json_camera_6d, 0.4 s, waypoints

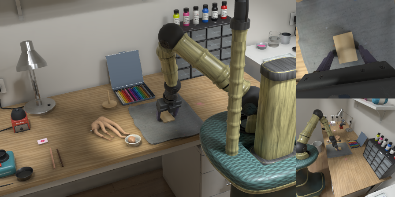R 90 84 1890, -8 65 76, 93 -23 29, 79. Camera 1050, -6 -86 -50
{"arm": {"position": [0.090, 0.084, 1.890], "rotation": [-0.359, -0.730, 0.582, 0.930, -0.226, 0.291], "gripper": 0.079}}

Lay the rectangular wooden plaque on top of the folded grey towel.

{"arm": {"position": [0.086, 0.023, 1.855], "rotation": [-0.365, -0.725, 0.584, 0.928, -0.229, 0.295], "gripper": 0.079}}
